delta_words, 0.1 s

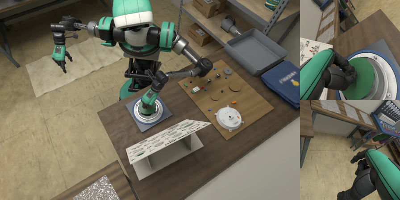R -540 857 751, 0 100 0, -17 0 -99, 55, tips 15 -1 125, 15 94 125, 6 43 74, -10 40 66, -22 39 60. L -46 990 538, 0 100 -1, 72 1 69, 0, tips 16 -41 124, 23 -48 125, 6 -54 125, -10 -43 57, -22 -41 52. Base. Camera 1870, -3 87 50, 100 3 0

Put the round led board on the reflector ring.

R right 0 close 1t500500500i500500501m500500500r500500500l500500500 L down 8 tipaway 0t500496499i499502500m500503499r500500500l501500501 B500500500
